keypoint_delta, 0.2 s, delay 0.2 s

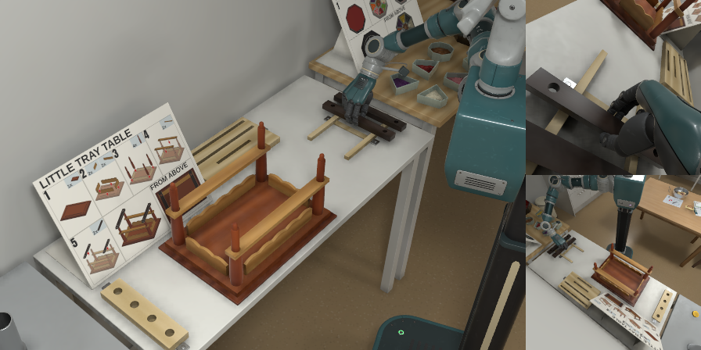R 306 1277 1712, 0 100 0, -66 0 -75, 25, tips 16 27 125, 21 67 126, 4 67 126, -10 40 66, -21 39 60. Base. Camera 1308, 0 66 75, 100 -1 0

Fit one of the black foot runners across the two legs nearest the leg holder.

R500453499489501490509501512t500514497i500495499m500493497r500500500l500500501 B500500500
